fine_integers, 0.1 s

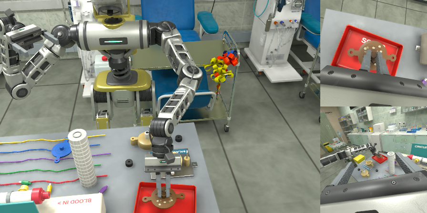R 326 -223 399, 65 75 -13, 75 -66 1, 110. L 708 184 68, 54 0 -84, -1 -100 0, 15. Camera 1296 166 867, -79 2 -61, 3 100 -2
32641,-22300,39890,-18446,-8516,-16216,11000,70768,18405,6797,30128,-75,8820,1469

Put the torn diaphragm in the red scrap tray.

32637,-22293,39887,-18456,-8502,-16223,11000,70777,18602,6297,30123,-69,8826,38
